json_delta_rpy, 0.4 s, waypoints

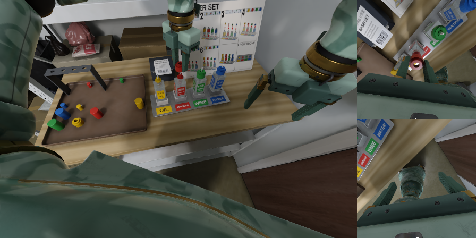R 397 -156 201, -1 0 -100, 0 -100 0, 110. L 520 132 183, -1 -1 -100, -47 -88 1, 35. Base. Head 18 60. Camera 154 20 457, 48 15 -87, 31 -95 0

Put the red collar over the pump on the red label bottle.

{"right": {"position": {"x": 0.2, "y": 0.0, "z": -0.1}}, "left": {"position": {"x": 0.3, "y": -0.4, "z": -30.2}, "grip": 0.00}, "base": {"forward": 0.0, "left": 0.1, "turn_left": 0.0}}
